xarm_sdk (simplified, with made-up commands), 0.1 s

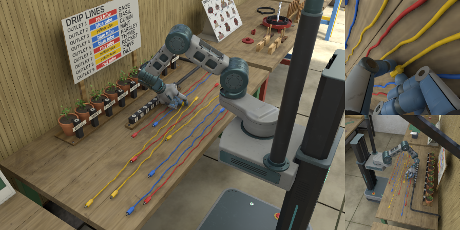R 511 -114 6, -30 -60 -75, 91 6 -42, 4, tips 0 -28 161, -18 0 123, 0 -4 145, 22 0 95. Base. Camera -228 1054 916, 46 -68 -58, -83 -55 -1
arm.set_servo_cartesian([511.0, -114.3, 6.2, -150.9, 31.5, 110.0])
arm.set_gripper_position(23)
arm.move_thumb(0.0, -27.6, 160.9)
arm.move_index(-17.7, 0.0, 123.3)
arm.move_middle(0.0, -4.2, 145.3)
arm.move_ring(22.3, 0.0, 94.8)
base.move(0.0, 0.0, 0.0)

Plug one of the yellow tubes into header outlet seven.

arm.set_servo_cartesian([512.6, -114.4, 3.2, -151.4, 31.5, 110.0])
arm.set_gripper_position(0)
arm.move_thumb(0.0, -5.8, 151.5)
arm.move_index(-23.8, 0.0, 113.6)
arm.move_middle(0.0, -14.3, 136.7)
arm.move_ring(23.6, 0.0, 98.4)
